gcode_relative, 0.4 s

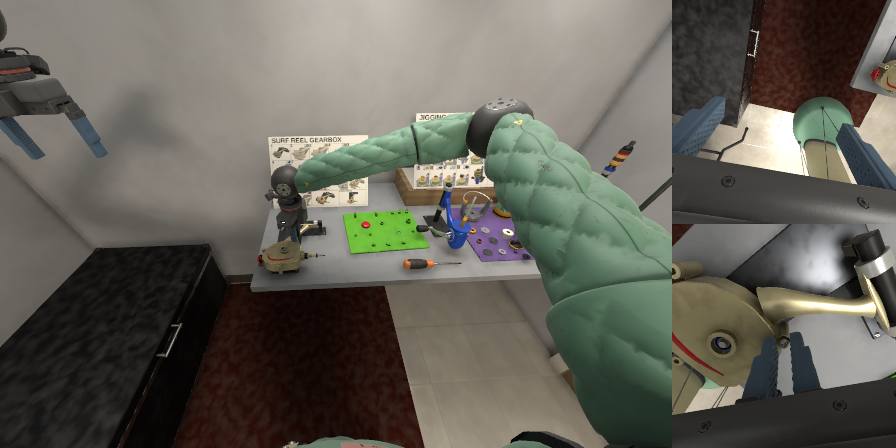R 690 92 887, 0 0 -100, 92 -39 0, 14. L 603 499 1233, 0 0 -100, 0 -100 0, 110. Base. Head -4 41. Camera 129 -2 1426, 75 -5 -66, -7 -100 0

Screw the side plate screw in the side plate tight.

T1 G91 G1 X-0.1 Y-0.4 Z-0.9 A-0.1 B-0.1 C-25.9 S2.7
